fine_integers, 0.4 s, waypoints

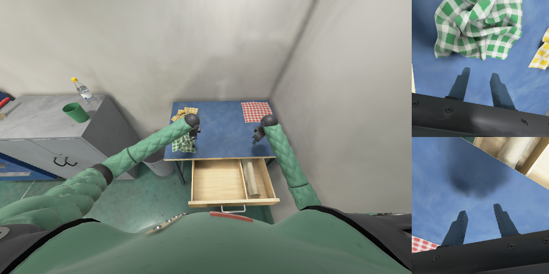R 643 -377 881, 10 0 -100, -62 78 -6, 47. L 696 46 898, 26 0 -96, 96 -4 26, 37. Base. Camera 135 -6 1655, 58 -3 -81, -5 -100 0
64280,-37741,88068,-10146,28733,-459,4687,69630,4632,89843,21249,20403,2875,3683,0,0,0

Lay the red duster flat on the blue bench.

77165,-39029,87004,-15624,26616,-309,3923,69619,4637,89848,21250,20404,2861,3683,2,-1,-3
